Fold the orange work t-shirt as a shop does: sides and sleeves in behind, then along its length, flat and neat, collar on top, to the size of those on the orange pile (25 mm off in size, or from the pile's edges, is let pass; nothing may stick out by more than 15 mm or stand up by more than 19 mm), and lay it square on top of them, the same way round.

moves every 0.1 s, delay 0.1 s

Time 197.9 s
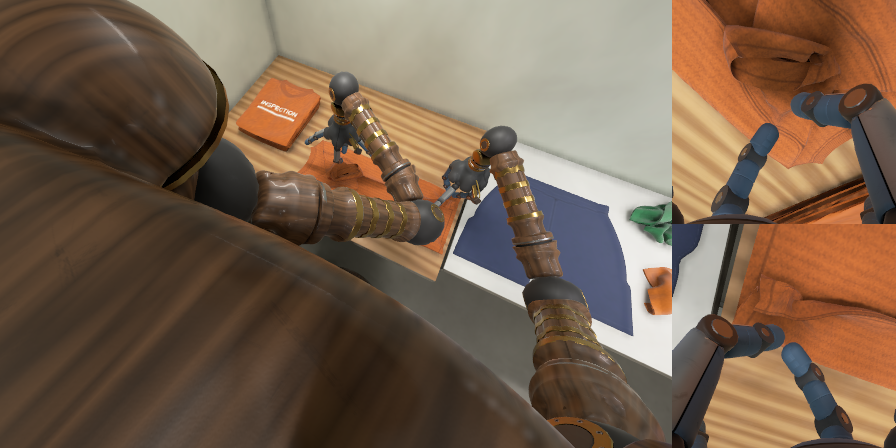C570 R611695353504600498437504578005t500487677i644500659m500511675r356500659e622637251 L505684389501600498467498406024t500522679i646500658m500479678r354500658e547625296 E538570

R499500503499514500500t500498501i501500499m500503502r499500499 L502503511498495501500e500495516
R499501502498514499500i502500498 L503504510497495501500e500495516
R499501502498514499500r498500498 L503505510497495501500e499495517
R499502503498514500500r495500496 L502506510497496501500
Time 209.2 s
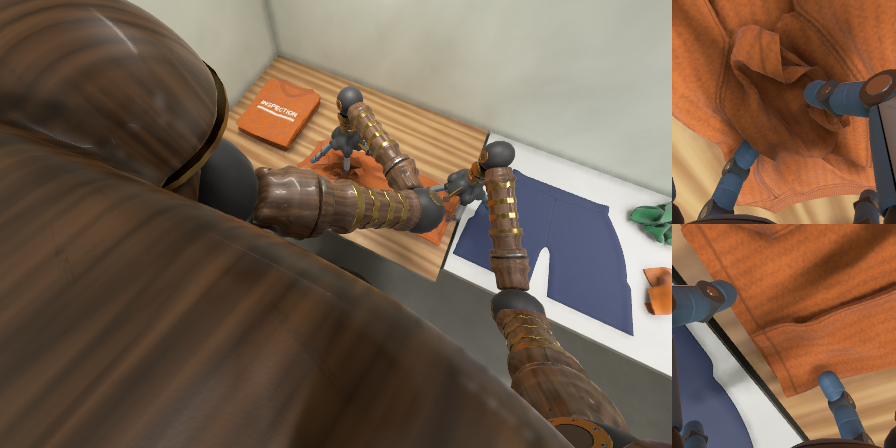C570 R610702344498600494519506598114t500433679i646500657m500566679r354500657e609650244 L509701391500599490497490401066t500539679i644500659m500453678r361500663e547624302 E538570

R499477499e509491506 L499476500t500519500m500487501r495500496
R500476499e509491506 L499476500t500517500m500484501r496500496
R499476499e512488506 L500477499t500513500m500486500
R499477500e518484506 L499478499r497500497
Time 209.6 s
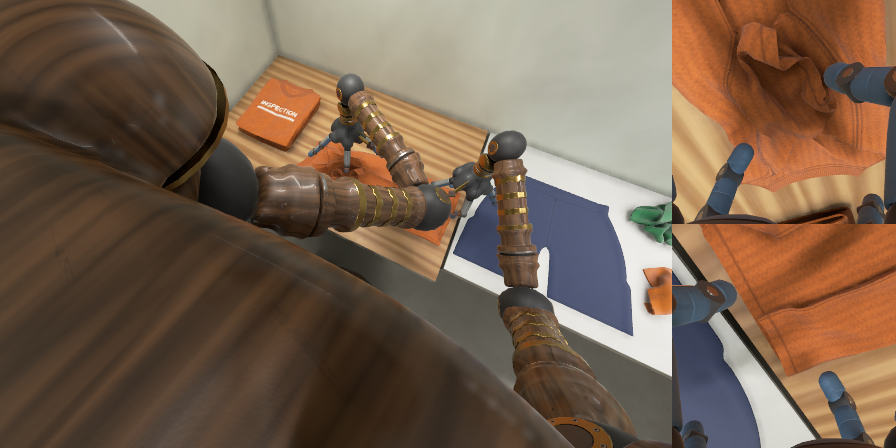C570 R610692343498600494519506598115t500433679i646500657m500567679r354500657e612647246 L509691391500599490497490401104t500562679i644500659m500439679r357500660e549620302 E538570

R500479500e520482505 L499480499r495500496
R499482499e519483505 L499482500e505490506
R499485499e516485504 L499485500r498500498e507487506
R499489499e511489504 L499489500e507487506
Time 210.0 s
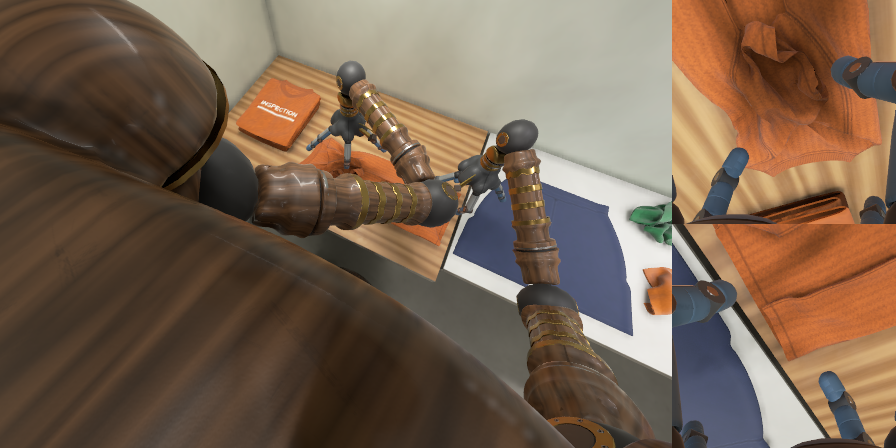C570 R609683343499600494519506598115t500433679i646500657m500567679r354500657e620640247 L509682391500599490497490401115t500567679i644500659m500433679r354500657e551616303 E538570

R499493500e506493503 L499494499e504491504
hold
hold
L499500500
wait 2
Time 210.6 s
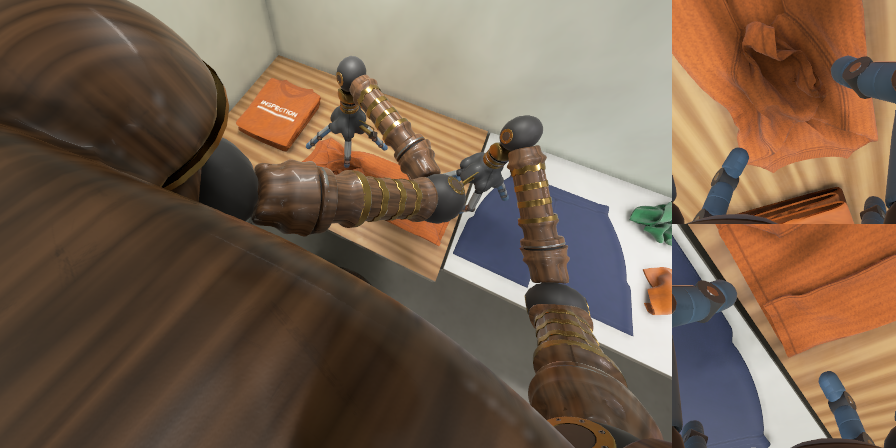C570 R610681344498600494519506598115t500433679i646500657m500567679r354500657e623637248 L509680391500599489497489401115t500567679i644500659m500433679r354500658e553612304 E538570

hold
L499500500
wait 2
R497495495e507494499 L498493498
R495490491e514489496 L497487496
R494485487e516487494 L496481494e508484502
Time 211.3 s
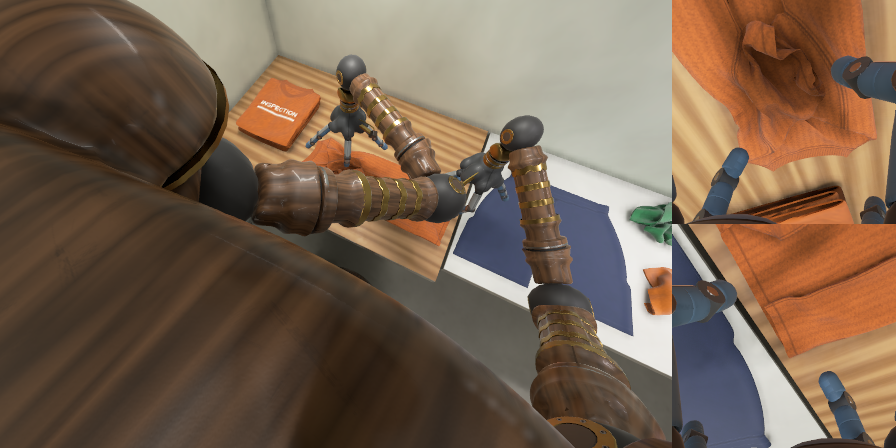C570 R609680342499600494519506598115t500433679i646500657m500567679r354500657e624637247 L509679391500599489497489401115t500567679i644500659m500433679r354500658e554612304 E538570

R492482484e517485493 L496478492e512473504
R490479482e521481493 L496474492e513470504
R490478481e523477493 L495473492e513466504
R490479482e522477494 L495474492e510471503
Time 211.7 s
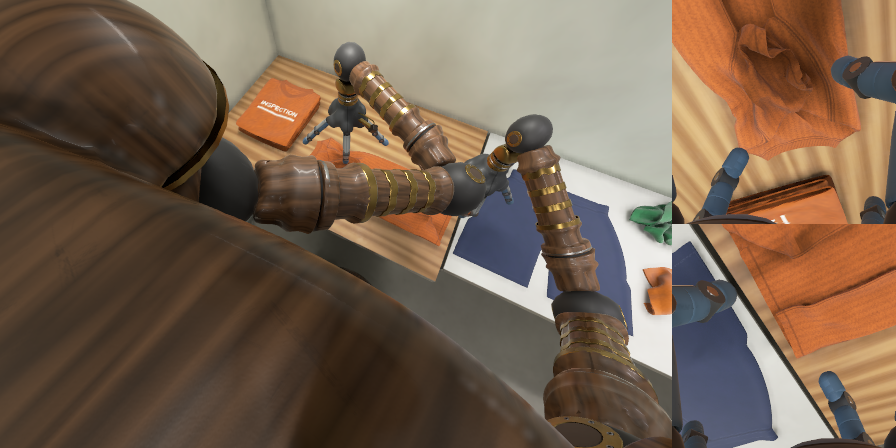C570 R605672335499600495519505598115t500433679i646500657m500567679r354500657e632630243 L507668388500599490497490401115t500567679i644500659m500433679r354500658e558602305 E538570

R490481483e519478495 L495476493e506483501
R491485486e517479497 L496481494
R494488490e515479499 L497485496
R496493495e508487500 L498492498
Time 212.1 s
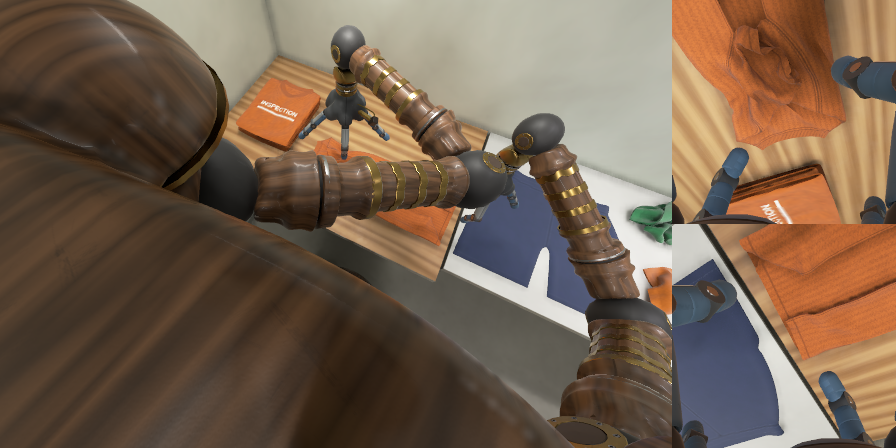C570 R602665329499600495519506598115t500433679i646500657m500567679r354500657e641621240 L506659385500599490497490401115t500567679i644500659m500433679r354500658e562593305 E538570

R498497498e502495501
hold
hold
hold
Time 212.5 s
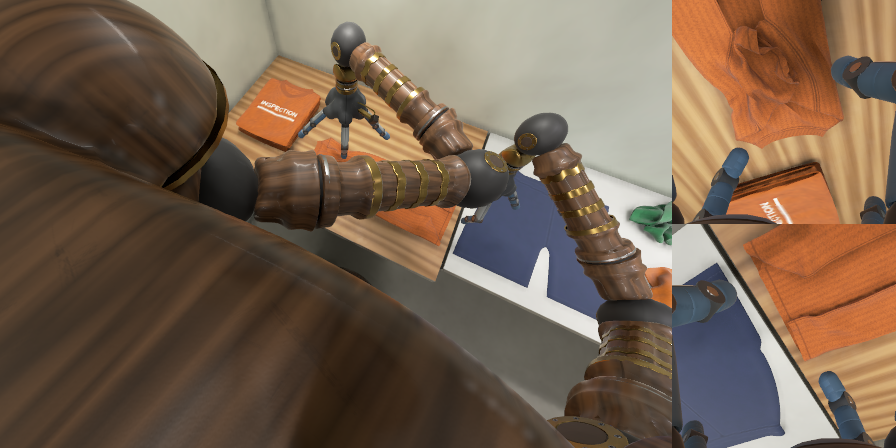C570 R602664328498600494519506598115t500433679i646500657m500567679r354500657e643618239 L505658385500599489497489401115t500567679i644500659m500433679r354500658e562593305 E538570

hold
R498499500
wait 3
R496500500500501499500t500505500m500494500e502496502 L497502503500499500500t500494500i502500498m500505500
R494501499t500511500m500489500e504493502 L496503507500498500500t500489500m500511500
R493502499500501500500t500512500m500488500e505492502 L495505510501497500500t500488500m500512500
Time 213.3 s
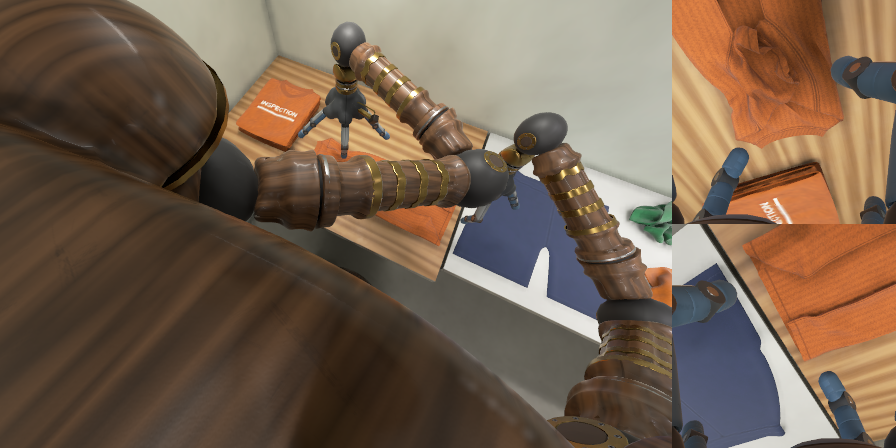C570 R601664328499600494520506598112t500434679i646500657m500566679r354500657e643617240 L505658385500599489498489401112t500566679i644500660m500433679r354500658e561593306 E538570

R493503499t500512500m500488500e505492501 L495506511501497500500t500488500m500512500
R492503498501501500500t500512500m500487500e504493501 L495507512501496500500t500488500m500512500
R491503498501502500500t500512500m500487500e503493501 L494507514501496500500t500488500m500512500
R490504498501502500500t500512500m500487500e503494502 L494509516501496500500t500488500m500512500
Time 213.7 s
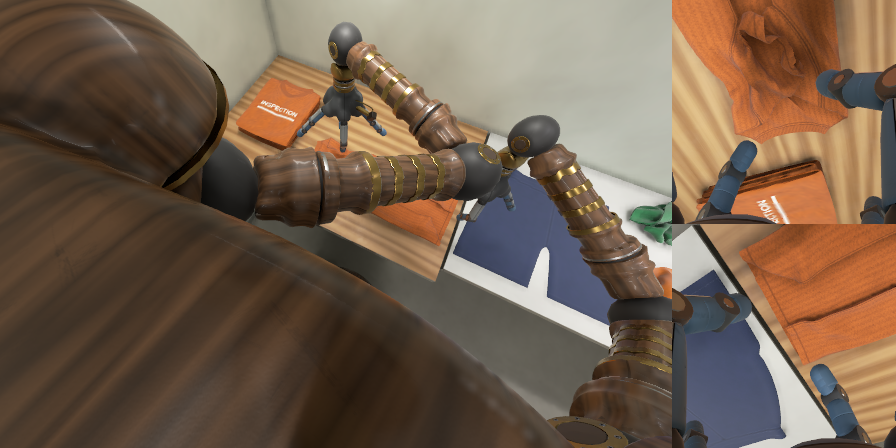C570 R599665327499600495521505598081t500450679i646500657m500551679r354500657e645614240 L504661390500600490503490401081t500549679i643500660m500448679r354500658e560594310 E538570

R489504498501502500500t500512500m500487500e502494503 L493510517501495500500t500488500m500512500
R489505497500502500500t500512500m500487500e502494503 L493511518502495500500t500488500m500512500
R489506498500502500500t500506498i498500502m500491497r502500502e502494503 L493511519502495500500t500488500m500512500
R489507498501502500500t500501500i500500501m500498499r501500500e502495503 L493513519502494500500t500488500m500512500
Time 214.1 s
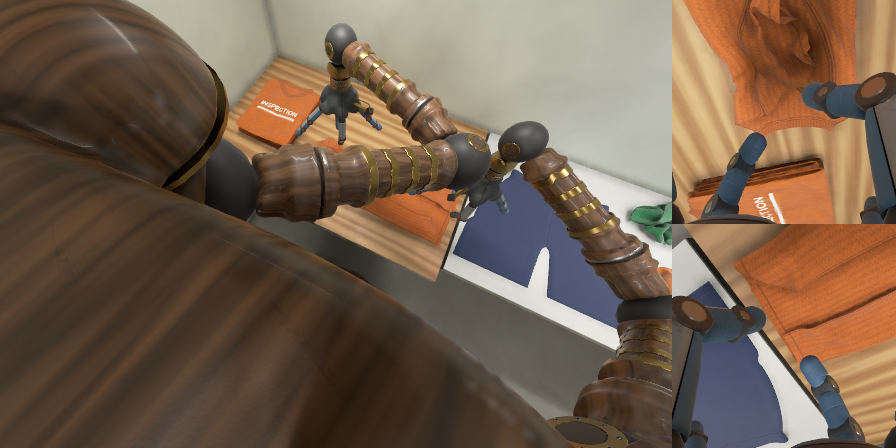C570 R595668327499600496524505597049t500466679i646500657m500535679r354500657e646611240 L502665398500600492510492401051t500533679i643500660m500463679r354500658e558595317 E538570

R489507498501502500500t500503499m500495498e502496503 L493514519502494500500t500495500m500513500
R490507498501502500500t500511496i497500503m500484494r504500503e499500503 L493515518502494500500t500494500m500506500
R491508499501503500500t500500501i500500499m500501500r498500499 L493516517502493500500m500506500
R491510499t500505498i499500501m500492497r501500501 L495517516502494500500t500493497i502500498m500508496r502500501
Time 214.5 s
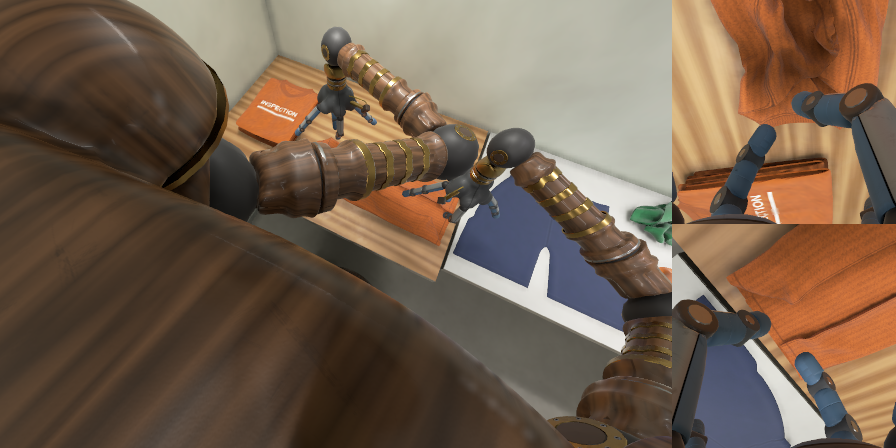C570 R590671326499600497527503596033t500473677i645500659m500526676r356500659e647609241 L499672407500600493519493402027t500523679i643500660m500477679r354500658e554597324 E538570

R492510499500502500500t500496503i503500498m500507504r498500498 L495518515502494500500t500499500i503500497m500503500r500500499
R493510500501503500500 L495519513502494500500i504500496r499500499
R493511500501503500500t500496502 L495520511502494500500t500502501
R494511500501502500500m500503501 L497520510502494500500
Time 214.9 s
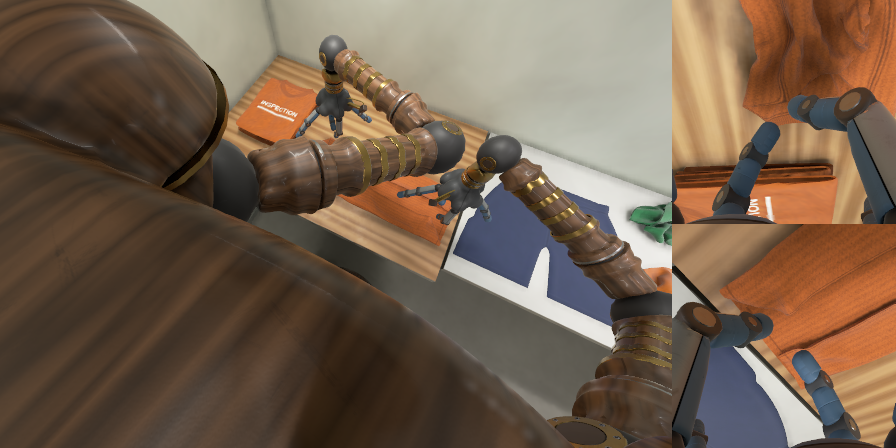C570 R587676326499600498531502595036t500472679i646500658m500527678r355500658e645613241 L497680414501600495529495404019t500519679i643500661m500480679r355500657e551600329 E538570

R495510501501502499500 L497519508502494500500i505500496e494505506
R496510501501502499500 L497519507502495501500e495505505
R495510501501502500500 L498519506502496501500i502500498
R496509500 L498518504502496500500
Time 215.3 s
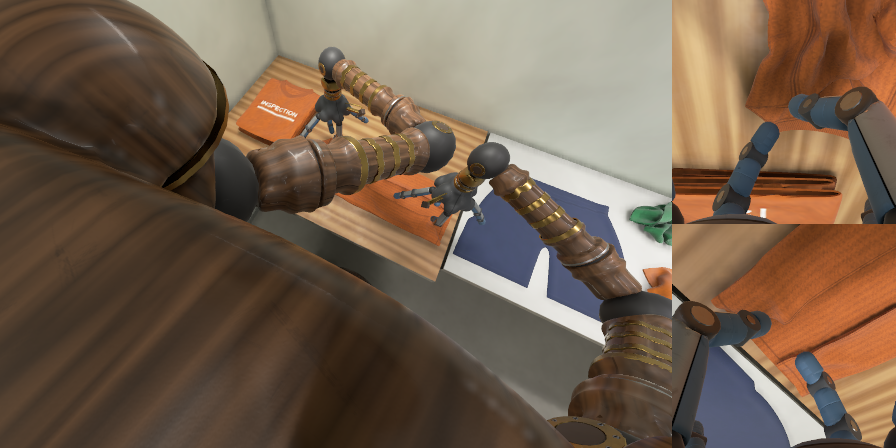C570 R585681327500600499535501594040t500470679i645500658m500530679r354500657e643616241 L496689418500600497537497407020t500520679i646500658m500480679r354500657e548603331 E538570

R497508500500501500500 L499516504501496500500
R497507500500502500500 L499514503501496500500
R497506501 L498512503501496500500
R498505501501501500500 L498510502501497500500
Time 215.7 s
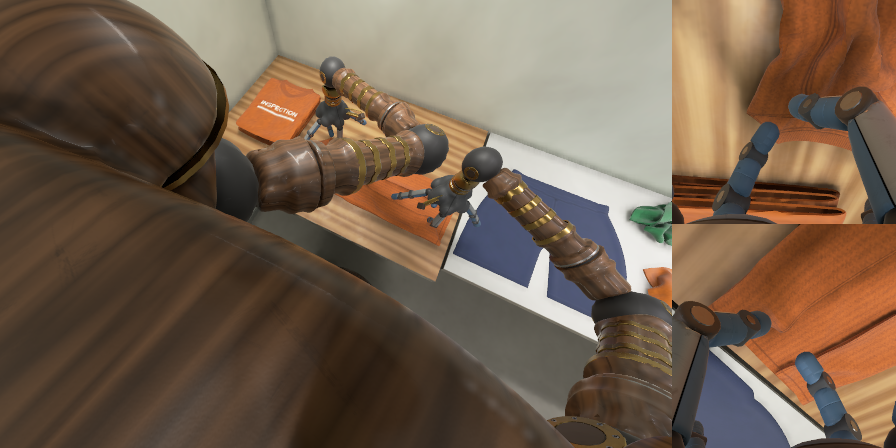C570 R584685327499600499537501593040t500470679i645500658m500530679r354500657e642619241 L496697420500600499543499410020t500520679i646500658m500480679r354500657e546606332 E538570

R498504500 L499508502501498500500
L500504501
R499500499
hold
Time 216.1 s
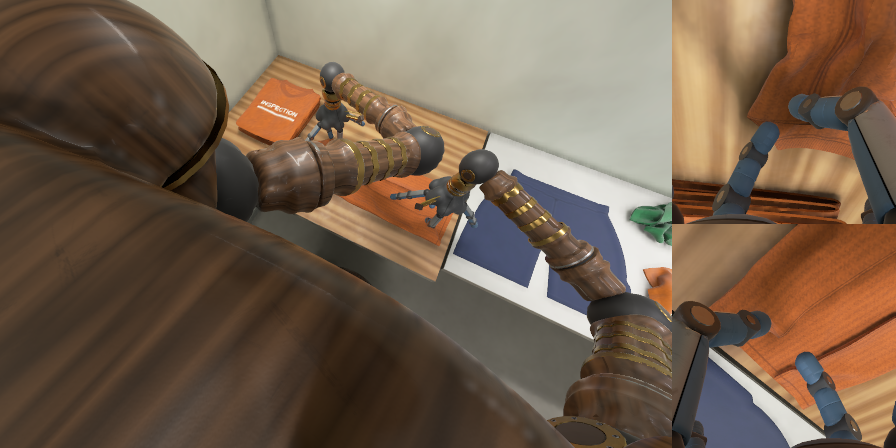C570 R583687328499600500538500593040t500470679i645500658m500530679r354500657e641620241 L496701421500600499546500411020t500520679i646500658m500480679r354500657e545608332 E538570

hold
L499500499
hold
R500500499
Re501496502
hold
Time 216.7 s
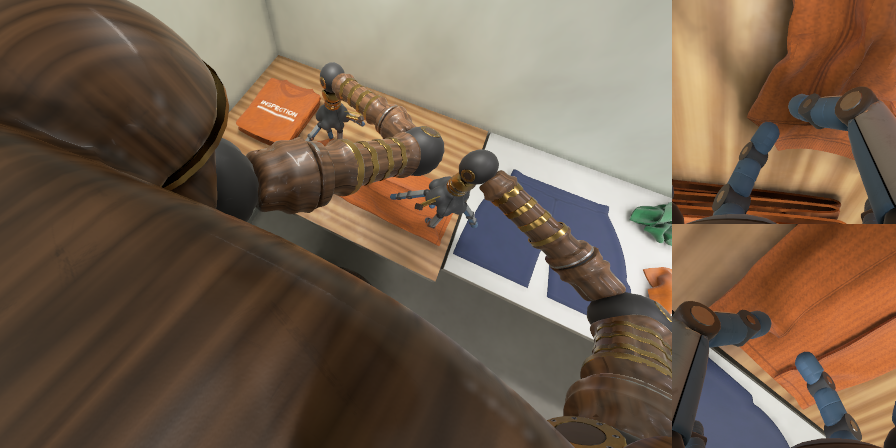C570 R583687328499600500538500593040t500470679i645500658m500530679r354500657e641620241 L496701421500600500546500411020t500520679i646500658m500480679r354500657e545608332 E538570

hold
hold
L500501499
L501503499
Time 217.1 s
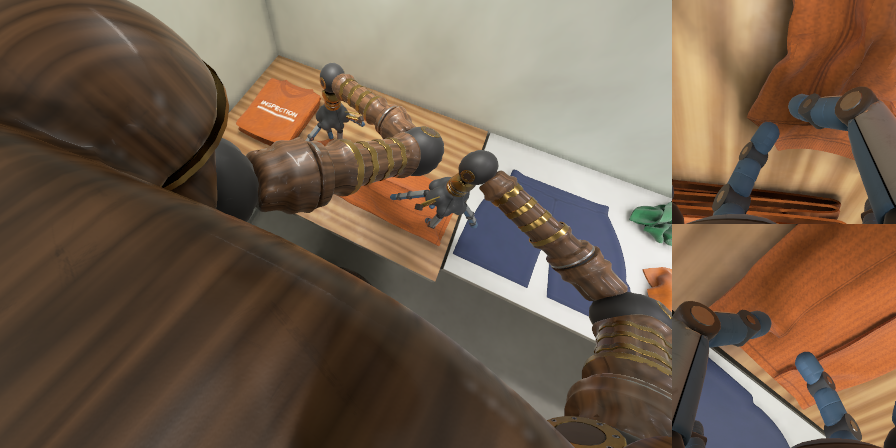C570 R584687328499600500538500593040t500470679i645500658m500530679r354500657e641619241 L496701421500600500546500411020t500520679i646500658m500480679r354500657e545608332 E538570

L501505499
L501507499
L501508499
L501508499
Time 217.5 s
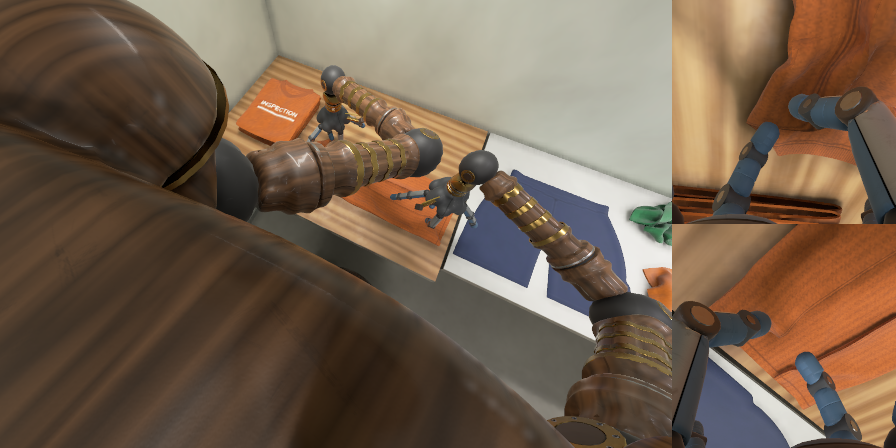C570 R584687328499600500538500593040t500470679i645500658m500530679r354500657e641619241 L496703421500600499546500411020t500520679i646500658m500480679r354500657e545609332 E538570

L502508499
L502507500
L501505500e499500503
L500504499
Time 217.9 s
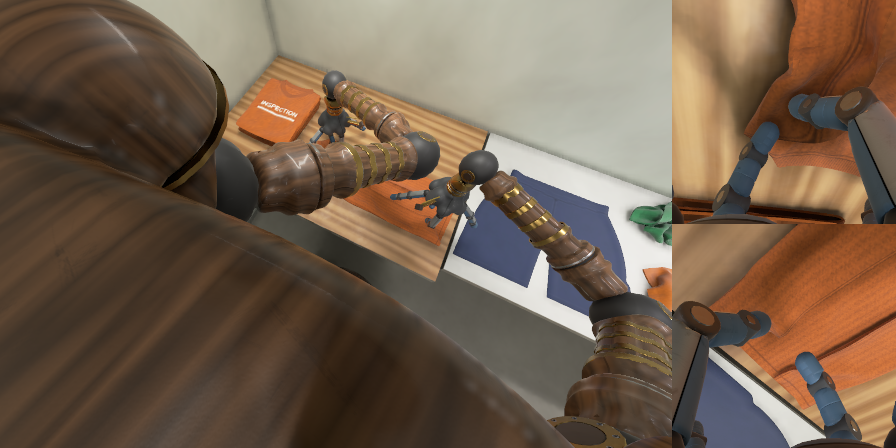C570 R584687328499600500538500593040t500470679i645500658m500530679r354500657e641619241 L497707421500600499546500411020t500520679i646500658m500480679r354500657e544611332 E538570

hold
L500500499m500500499
hold
hold
L499500500
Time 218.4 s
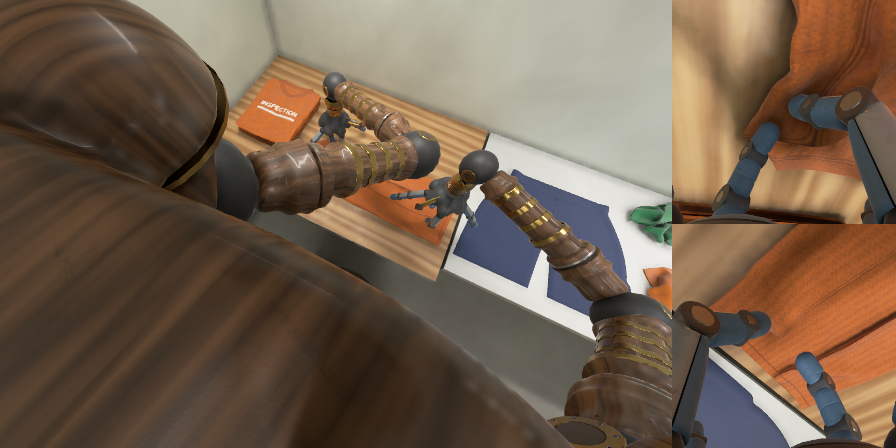C570 R584687328499600500538500593040t500470679i645500658m500530679r354500657e642619241 L498708421500600500546500411020t500520679i646500658m500480678r354500657e544611332 E538570

L497500501500499500500
L496500501
L496499501500499500500m500500501
L495499501500498500500
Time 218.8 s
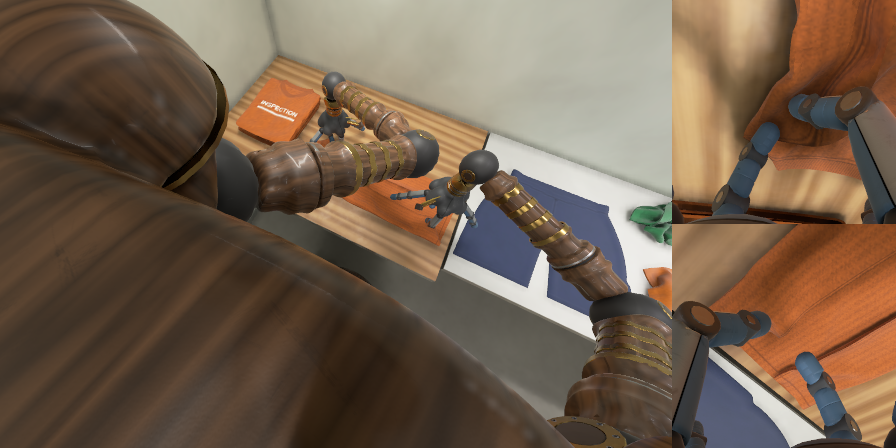C570 R584687328499600500538500593040t500470679i645500658m500530679r354500657e641619241 L497708422500600499547500412020t500520679i646500658m500480678r354500657e544611333 E538570

L495500501
L494500502500499500500
L494499502500498500500t500500501
L494500502501498499500
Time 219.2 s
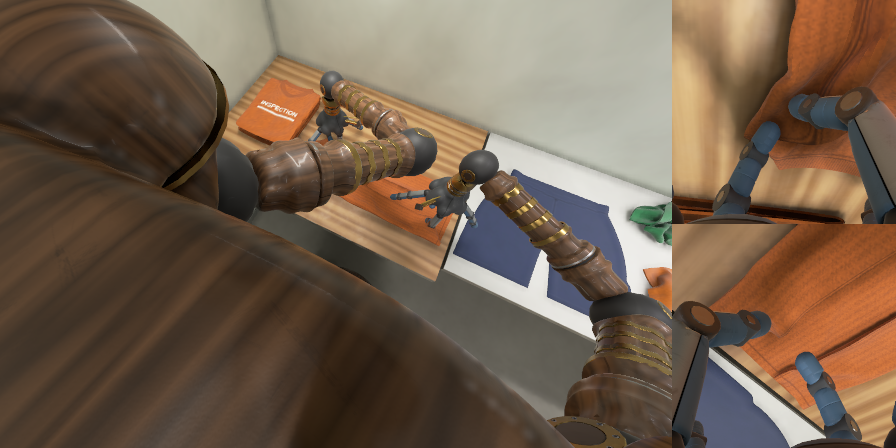C570 R584687328499600500538500593040t500470679i645500658m500530679r354500657e641619241 L495708423499600499549500413019t500520679i646500658m500481679r354500657e543611334 E538570

L494500502501498499500
L494500502500498500500m500498501
L495500502
L495500501500498500500
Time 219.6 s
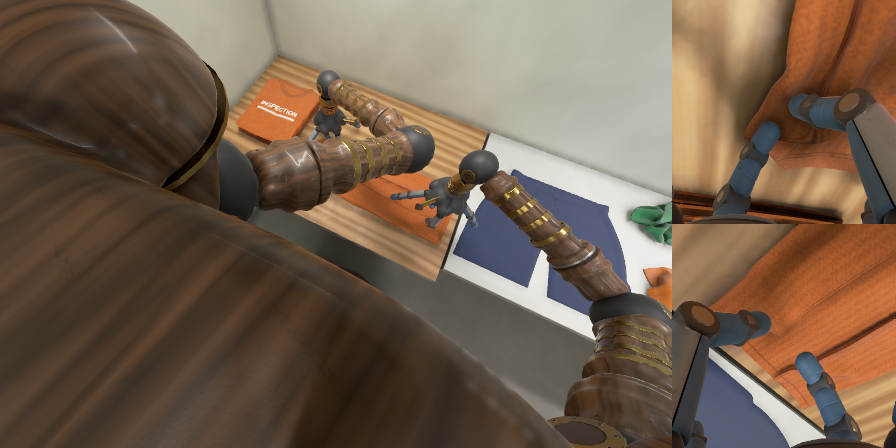C570 R584687328499600500538500593040t500470679i645500658m500530679r354500657e642619241 L493708424500600500552500414019t500520680i646500658m500481679r354500657e542611336 E538570

L495500501t500500499
L496500501
L497500501500499500500
Lm499498501
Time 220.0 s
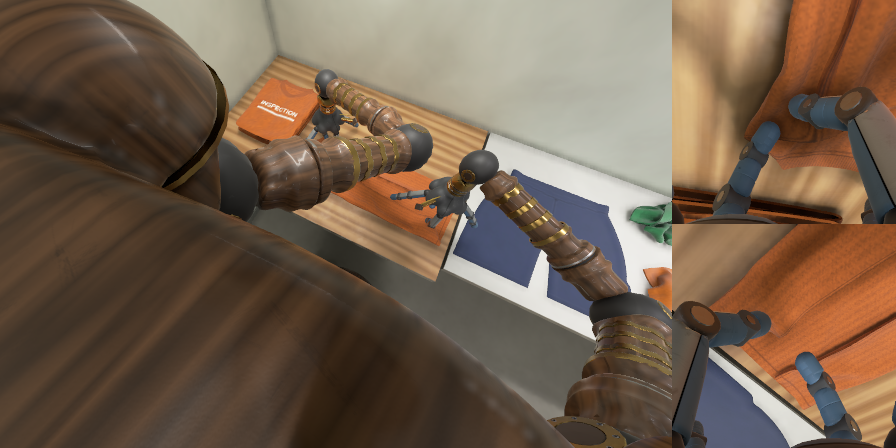C570 R584687328499600500538500593040t500470679i645500658m500530679r354500657e642619241 L491708425500600500553499415019t500520679i646500658m500481679r354500657e541611337 E538570

Lm499497501
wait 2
L499499499m500497501
L499496499t500507500m500491500
L499492500t500511500m500487500
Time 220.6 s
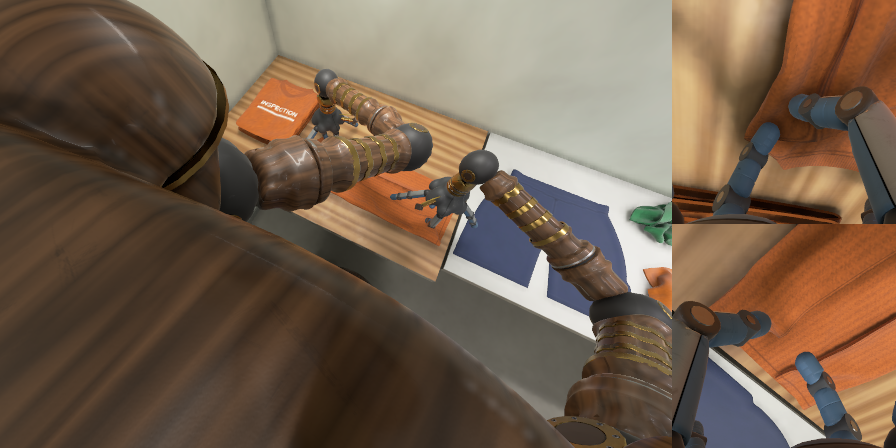C570 R584687328499600500538500593040t500470679i645500658m500530679r354500657e642619241 L491708425500600499554499416021t500520679i646500658m500479679r354500657e541611337 E538570

L499488500t500508500
L499486499t500503500m500497500e503492502
L499485498m500502500e504491502
L499484497
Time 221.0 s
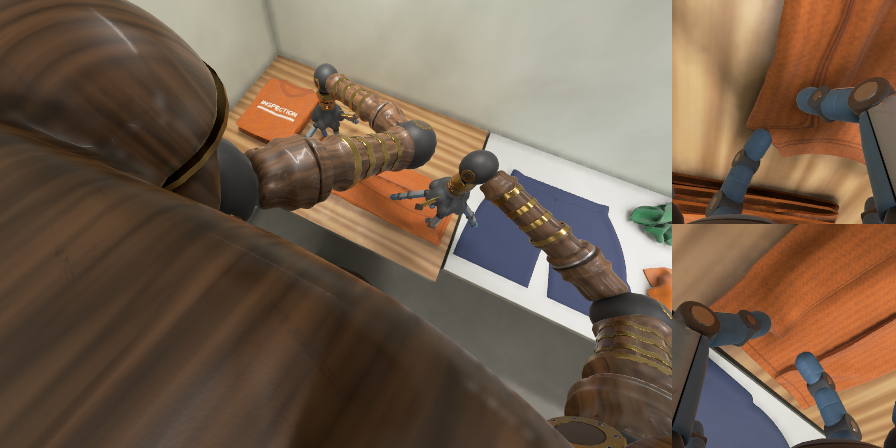C570 R584687328499600500538500593040t500470679i645500658m500530679r354500657e642619241 L491703425500600500554500416041t500529679i646500658m500469679r354500657e542609337 E538570

L500483496500503500500t500499500
L502483493500505500500
L502484489500508500500
L503485486500511500500
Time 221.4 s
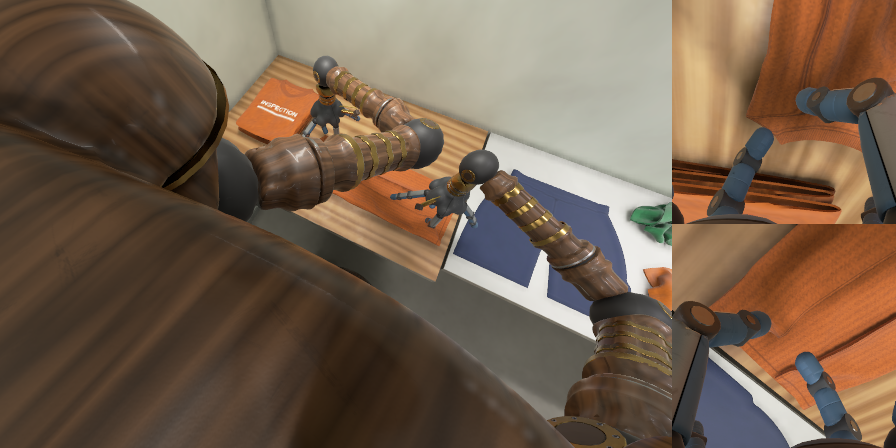C570 R584687328499600500538500593040t500470679i645500658m500530679r354500657e642619241 L491696422500600500549500413038t500529679i646500658m500471679r354500657e544606336 E538570

L504486483500511500500
L506488479500512500500e510499482
L507490476499512500500e510499480
L507492474499512501500e509502478
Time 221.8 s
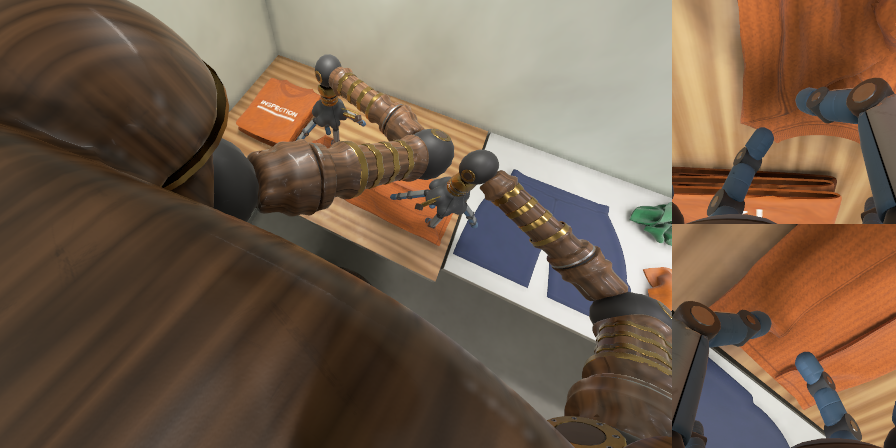C570 R584687328499600500538501593040t500470679i645500658m500530679r354500657e642619241 L494690414500600501533500405038t500529679i646500658m500471679r354500657e549606328 E538570

L506495473499513500500
L507497473499513500500
L506498474500513500500
L506500475500515500500
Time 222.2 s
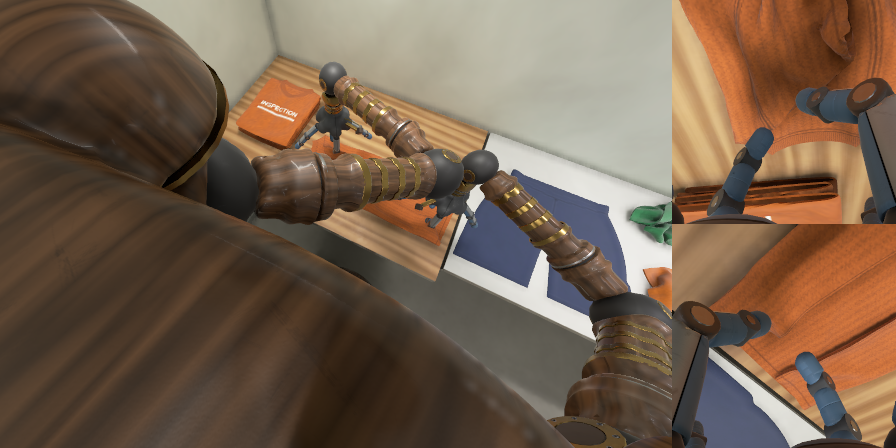C570 R584687328499600500538501593040t500470679i645500658m500530679r354500657e641619241 L497688403500600500513500401038t500529679i646500658m500471679r354500657e552608317 E538570

L504503476499515500500
L504504478499515500500
R499499500 L503504480499514500500e501507481
L502504481499513500500
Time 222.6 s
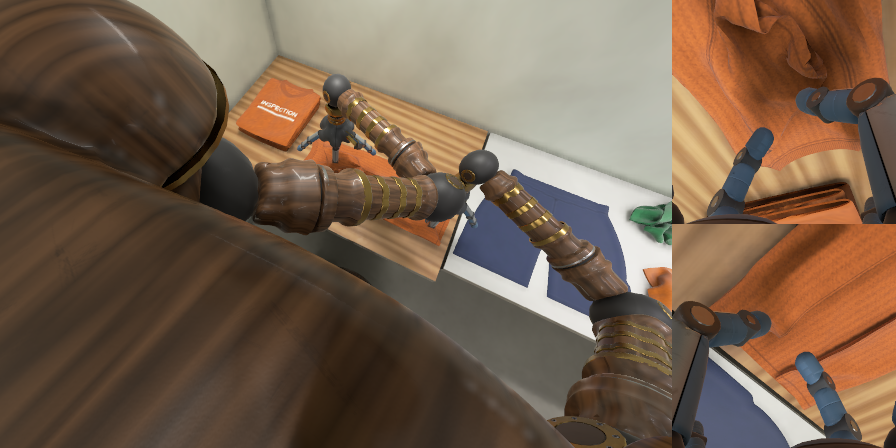C570 R584687328499600500538500593040t500470679i645500658m500530679r354500657e641619241 L499689393500600500490500401038t500529679i646500658m500471679r354500657e554612305 E538570

L502505482499512500500
L502505484500511500500
L501504487500510499500
L500504488500509499500
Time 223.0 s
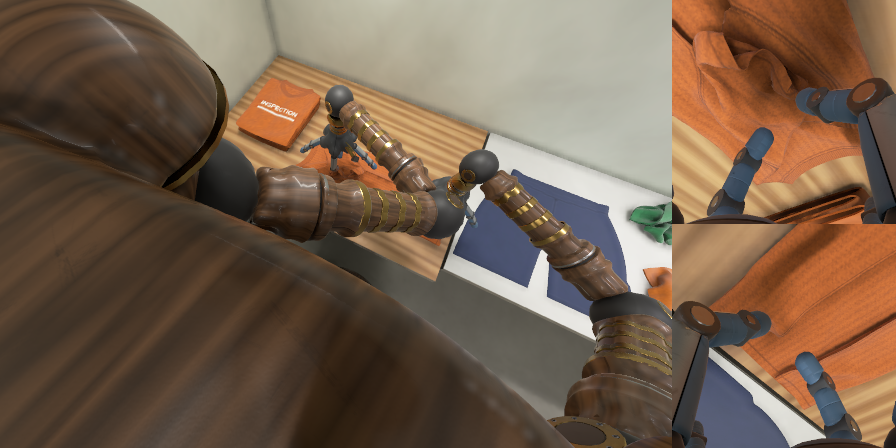C570 R584687328499600500538500593040t500470679i645500658m500530679r354500657e641619241 L501691386500600500472500404038t500529679i646500658m500471679r354500657e553616296 E538570

L500504490499507500500
L501502492499506500500
L500501495
hold
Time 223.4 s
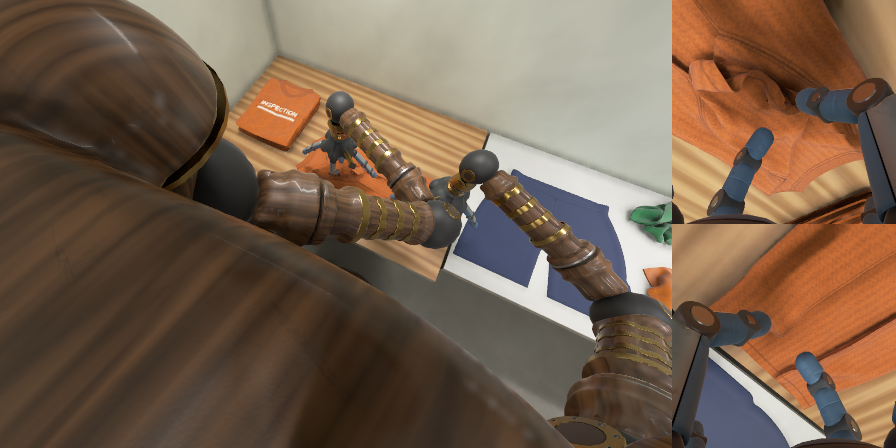C570 R584687328499600500538500593040t500470679i645500658m500530679r354500657e641619241 L501693382500600500462500408038t500529679i646500658m500471679r354500657e552618292 E538570

hold
hold
L499502500
L499505500
L498507500
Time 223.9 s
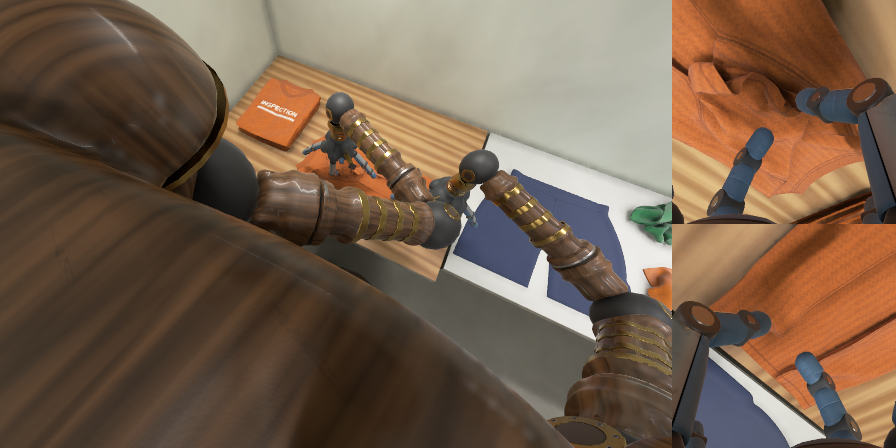C570 R584687328499600500538500593040t500470679i645500658m500530679r354500657e641619241 L501694382500600499462499408038t500529679i646500658m500471679r354500657e552619291 E538570

L498509500
L498510501
L498511501e498502502
L498512501e498502502
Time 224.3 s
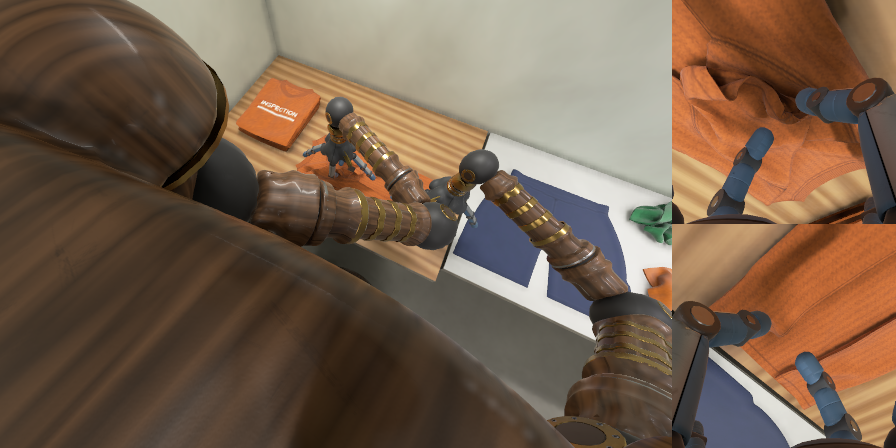C570 R584687328499600500538500593040t500470679i645500658m500530679r354500657e641619241 L501698382500600499462499408038t500529679i646500658m500471679r354500657e551620291 E538570

L498512501e498503502
L498511500
L498509500
L498507500
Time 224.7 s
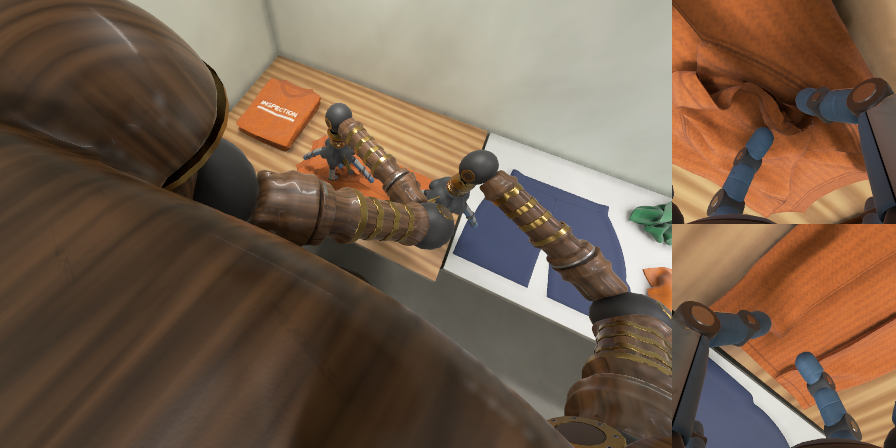C570 R584687328499600500538500593040t500470679i645500658m500530679r354500657e641619241 L500703382500600499462499408038t500529679i646500658m500471679r354500657e550622292 E538570

L498505500
L499503500
hold
hold
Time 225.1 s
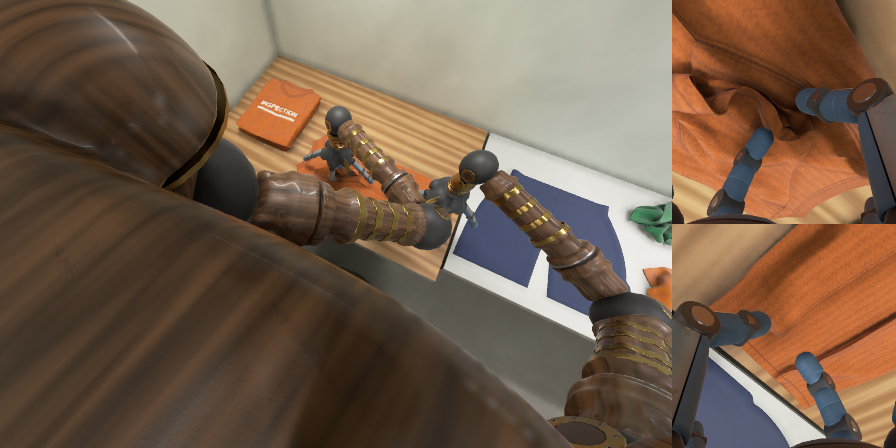C570 R584687328499600500538500593040t500470679i645500658m500530679r354500657e641619241 L500705383500600499462499408038t500529679i646500658m500471679r354500657e549623292 E538570

hold
Lt500496500m500504500
Lm500505500
Lt500495500m500505500
Lt500495500m500505500
Lt500495500m500505500
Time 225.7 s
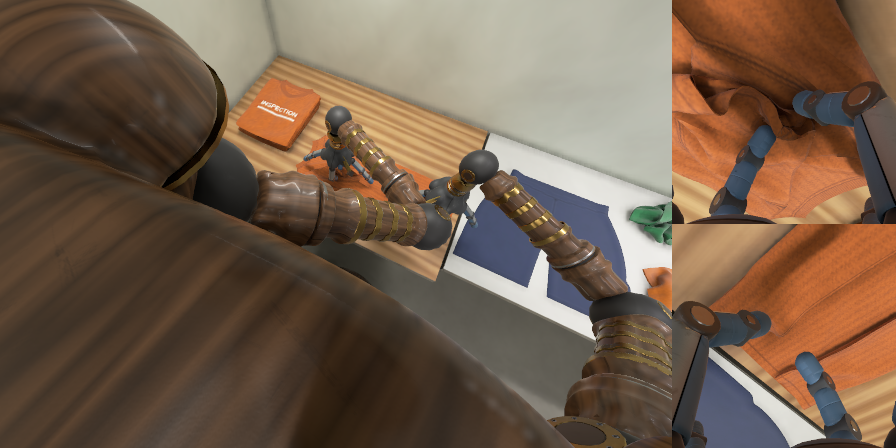C570 R584687328499600500538500593040t500470679i645500658m500530679r354500657e641619241 L500705383500600499462499408029t500524679i646500658m500475679r354500657e549623292 E538570

Lt500495500m500505500
Lt500495500m500505500
Lt500495500m500506500
Lt500495500m500506500
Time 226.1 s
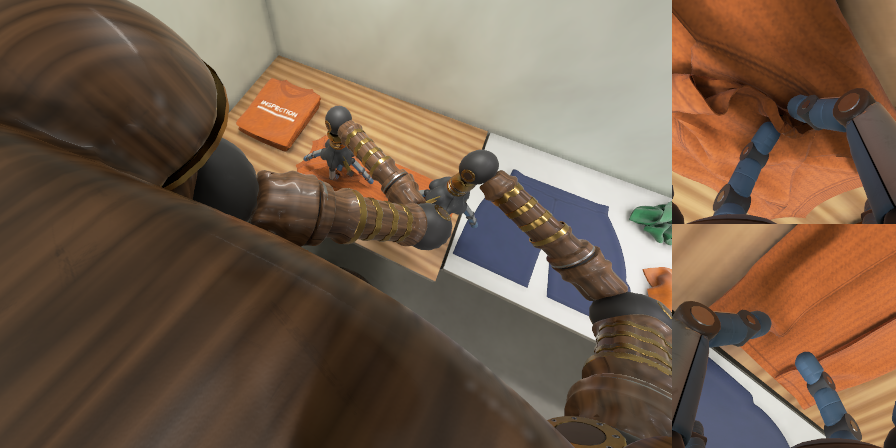C570 R584687328499600500538500593040t500470679i645500658m500530679r354500657e641619241 L500705383500600499462499408017t500518679i646500658m500481679r354500657e549623292 E538570

Lt500495500m500506499
Lt500495500m500506499
Lt500495500m500506500
Lt500495500m500505500
